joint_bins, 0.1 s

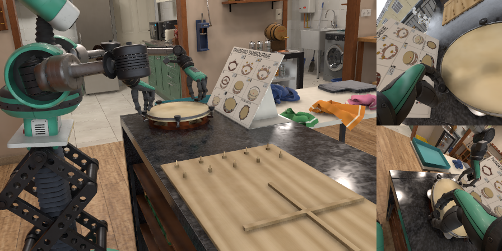R joints 103 28 -100 128 55 -61 66, 351 83 69, 4 2 -100, 69 72 4, 30, tips 15 23 124, 23 67 125, 7 70 125, -10 42 58, -22 41 52. L joints 94 49 -91 77 112 -55 -38, 598 199 69, 1 -3 -100, -54 84 -3, 30, tips 14 -23 124, 23 -69 125, 6 -68 125, -10 -42 58, -22 -41 52. Torso joints 279. Base. Camera 258 -1365 444, 18 94 -30, 98 -20 -6

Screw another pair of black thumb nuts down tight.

128 132 127 125 141 141 100 94 129 128 128 128 128 128 128 128 128 128 128 129 128 128 128 136 133 118 144 97 137 185 93 128 128 128 128 128 128 129 127 128 128 128 130 128 128 128 128 128 128 128
